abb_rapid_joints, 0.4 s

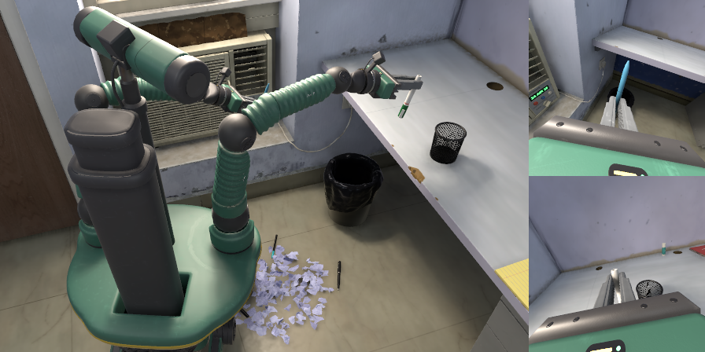R joints -14 -8 -66 92 -50 20 44, 333 -714 905, 40 -89 -25, -91 -41 0, 13. L joints 14 32 72 97 -53 17 24, 512 -250 693, 47 -72 -51, -84 -54 0, 8. Torso joints 122. Camera -863 -374 1628, 73 6 -68, 7 -100 -1
T_ROB_R: MoveAbsJ [-14.3,-7.8,-66.2,92.3,-49.6,20.5,44.1], vmax, fine, tool0;
T_ROB_R: g_MoveTo 13.3;
T_ROB_L: MoveAbsJ [14.4,32.5,72.4,96.5,-52.8,16.8,23.6], vmax, fine, tool0;
T_ROB_L: g_MoveTo 8.3;
Set_torso [121.5];

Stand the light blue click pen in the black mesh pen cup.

T_ROB_R: MoveAbsJ [-14.4,-7.8,-66.3,92.3,-49.5,20.4,44.0], vmax, fine, tool0;
T_ROB_R: g_MoveTo 0.3;
T_ROB_L: MoveAbsJ [9.9,54.0,93.9,77.2,-49.6,25.9,-5.2], vmax, fine, tool0;
T_ROB_L: g_MoveTo 0.0;
